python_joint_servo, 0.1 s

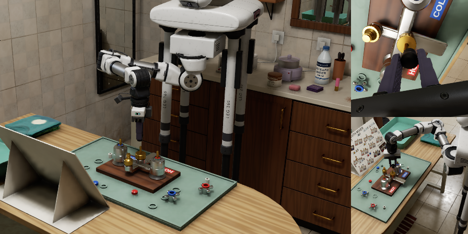R joints 68 101 -80 117 -76 94 124, 657 -56 169, -1 0 -100, -96 -29 1, 24. Torso joints 607. Base. Camera 2271 661 935, -88 -31 -36, -35 94 3
arm.servo_j([1.182, 1.761, -1.399, 2.049, -1.320, 1.639, 2.169])
arm.gripper.move(0.024)
torso.move(0.607)
base.move(0.000, 0.000, 0.000)

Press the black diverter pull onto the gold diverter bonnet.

arm.servo_j([1.159, 1.755, -1.416, 2.042, -1.336, 1.624, 2.181])
arm.gripper.move(0.013)
